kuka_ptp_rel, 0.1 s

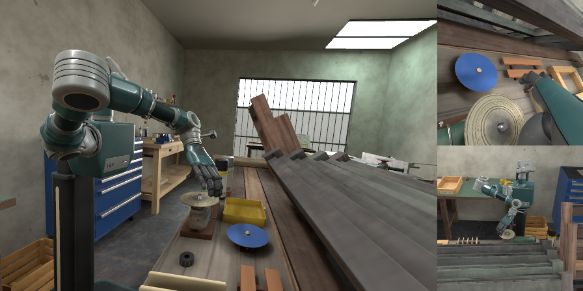R joints 123 29 -113 112 -98 91 -67, 514 -74 149, -3 -2 -100, 81 -58 -2, 96, tips 14 -36 106, 21 129 107, 4 130 109, -12 129 106, -31 122 86. Torso joints 572. Base. Camera 712 -644 354, -26 96 -11, 96 27 7

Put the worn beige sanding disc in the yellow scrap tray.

PTP_REL {A1 -0.89, A2 -0.08, A3 -0.49, A4 0.36, A5 -0.96, A6 -0.47, A7 0.82}
SET_thumb({thumb_x 0.3, thumb_y -1.3, thumb_z -1.1})
SET_index({index_x 0.0, index_y 3.2, index_z -2.4})
SET_middle({middle_x 0.0, middle_y 2.8, middle_z -3.6})
